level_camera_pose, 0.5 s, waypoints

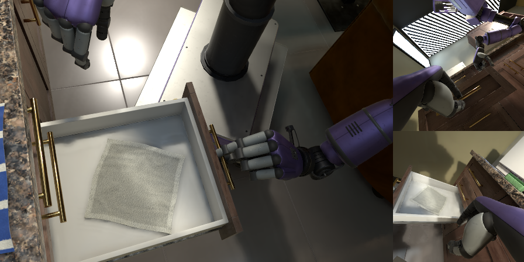R -127 688 533, 0 100 0, -30 0 -96, 43, tips 27 34 217, 26 130 219, 11 76 130, -17 70 115, -38 68 104. L 236 858 337, -95 29 -13, 29 96 4, 0, tips 25 -68 217, 29 -93 219, 11 -78 110, -18 -75 98, -39 -73 89. Camera 1373, 17 89 42, 98 -19 0
R468672383500600500470500404043t500500500i500500500m500500500r500500500l500500500 L559715334405529487529596504000t500500500i500500500m500500500r500500500l500500500

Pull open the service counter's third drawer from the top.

R468672383500600500470500405044i499500500r499500500 L567714337404526490526596503000t503475491i504527488l501501500
